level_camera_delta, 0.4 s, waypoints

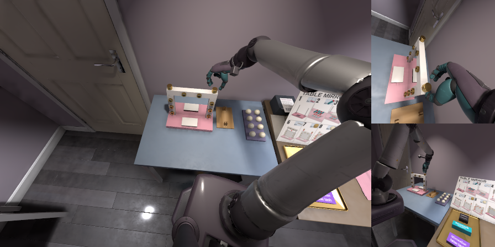R 146 457 505, 0 100 0, -80 0 60, 39, tips 15 20 125, 23 74 125, 7 74 125, -10 40 66, -21 39 60. Base. Camera 745, 0 85 53, 100 0 0

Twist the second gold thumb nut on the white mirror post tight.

R500524498500505500499t500501500i500500500m500500500r500500500l501500500 B500500500
